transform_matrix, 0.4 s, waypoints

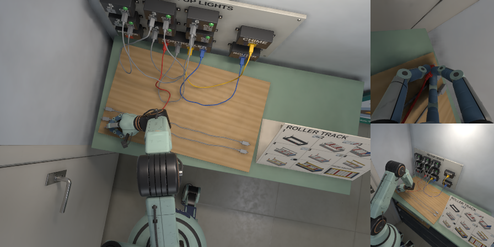R 373 317 893, -18 81 -55, 77 46 43, 6, tips 0 -12 147, 5 3 144, -12 9 147. Base. Camera 347 27 2015, 8 -1 -100, 17 -98 2
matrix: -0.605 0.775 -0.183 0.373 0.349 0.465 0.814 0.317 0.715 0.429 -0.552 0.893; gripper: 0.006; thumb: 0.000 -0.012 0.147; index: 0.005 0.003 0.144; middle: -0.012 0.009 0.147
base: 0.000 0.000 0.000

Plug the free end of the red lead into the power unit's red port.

matrix: -0.605 0.775 -0.183 0.374 0.349 0.465 0.814 0.312 0.715 0.429 -0.552 0.910; gripper: 0.000; thumb: 0.000 -0.009 0.145; index: 0.006 0.004 0.145; middle: -0.008 0.004 0.145
